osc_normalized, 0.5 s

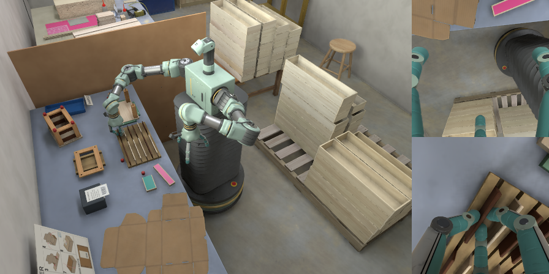R 558 -245 38, 0 0 -100, -98 19 0, 12, tips 0 -9 148, 14 9 147, -14 9 148. L 382 354 319, 0 0 -100, 24 -97 0, 142, tips 0 82 147, 71 -41 147, -71 -41 147. Base. Camera 911 1228 1444, -40 -57 -72, -82 58 0

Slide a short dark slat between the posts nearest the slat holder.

[0.000, 0.000, 0.000, 0.000, 0.000, 0.000, 1.00, 0.000, 0.023, -0.019, -0.013, -0.019, -0.018, 0.011, -0.027, -0.021, 0.000, 0.000, 0.000, 0.000, 0.000, 0.000, -1.00, 0.000, 0.000, 0.000, 0.000, 0.000, 0.000, 0.000, 0.000, 0.000, 0.000, 0.000, 0.000]
